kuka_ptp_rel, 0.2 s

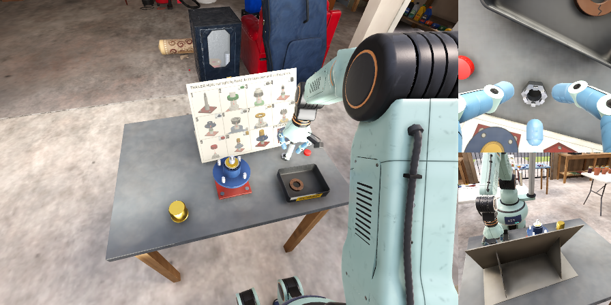R joints 17 30 95 4 46 -101, 486 -150 55, 1 0 -100, 14 99 0, 42, tips 0 -32 146, 24 14 145, -24 14 145. Torso joints 228. Base. Camera 50 193 650, 62 -15 -77, -23 -97 0

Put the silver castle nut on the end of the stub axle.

PTP_REL {A1 -0.38, A2 1.12, A3 -0.77, A4 -0.09, A5 -0.37, A6 3.42}
GRIP(47.7)
SET_thumb({thumb_x 0.0, thumb_y 0.9, thumb_z 0.1})
